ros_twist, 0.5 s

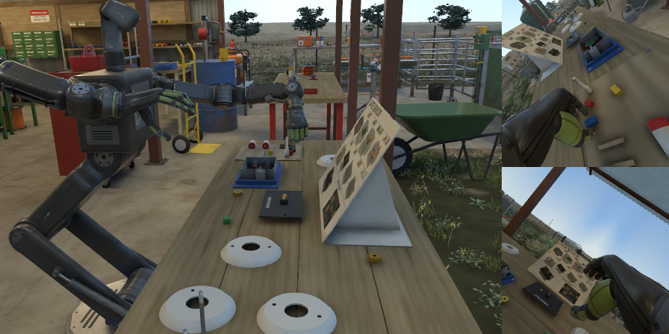R 330 -400 245, 67 19 -72, 69 19 70, 70, tips 15 5 125, 21 89 126, 4 89 125, -12 90 122, -27 91 108. L 586 251 25, 0 -1 -100, -12 99 -1, 15, tips 15 -26 124, 15 -68 125, 6 -44 74, -10 -40 66, -21 -39 60. Base. Camera 636 -1460 460, -12 95 -29, 99 12 -3

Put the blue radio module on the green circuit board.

right_twist: {linear: {x: 0.000, y: 0.000, z: 0.000}, angular: {x: 0.00, y: 0.00, z: 0.00}}
right_gripper: {position: 0.069}
right_thumb: {thumb_x: 0.000, thumb_y: 0.000, thumb_z: 0.000}
right_index: {index_x: 0.000, index_y: 0.000, index_z: 0.000}
right_middle: {middle_x: 0.000, middle_y: 0.000, middle_z: 0.000}
right_ring: {ring_x: 0.000, ring_y: 0.000, ring_z: 0.000}
right_little: {little_x: 0.000, little_y: 0.000, little_z: 0.000}
left_twist: {linear: {x: 0.001, y: 0.000, z: -0.011}, angular: {x: 0.00, y: 0.00, z: 0.00}}
left_gripper: {position: 0.010}
left_thumb: {thumb_x: 0.000, thumb_y: -0.012, thumb_z: -0.001}
left_index: {index_x: 0.001, index_y: 0.010, index_z: 0.000}
left_middle: {middle_x: 0.000, middle_y: 0.000, middle_z: 0.000}
left_ring: {ring_x: 0.000, ring_y: 0.000, ring_z: 0.000}
left_little: {little_x: 0.000, little_y: 0.000, little_z: 0.000}
cmd_vel: {linear: {x: 0.000, y: 0.000}, angular: {z: 0.000}}
